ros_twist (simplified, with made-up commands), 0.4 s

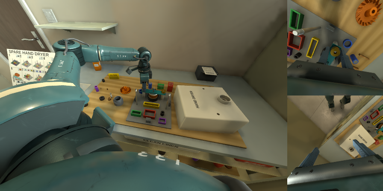R 392 -142 434, 0 0 -100, 0 100 0, 110. L 453 377 101, 1 0 -100, 70 71 1, 35. Base. Head 42 43. Camera 91 55 485, 54 49 -68, 67 -74 0

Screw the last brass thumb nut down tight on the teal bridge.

right_twist: {linear: {x: 0.000, y: 0.000, z: 0.000}, angular: {x: 0.00, y: 0.00, z: 0.00}}
right_gripper: {position: 0.110}
left_twist: {linear: {x: 0.001, y: 0.000, z: -0.001}, angular: {x: 0.00, y: 0.00, z: -0.29}}
left_gripper: {position: 0.018}
cmd_vel: {linear: {x: 0.000, y: 0.000}, angular: {z: 0.000}}
head: {pan: 0.00, tilt: 0.00}
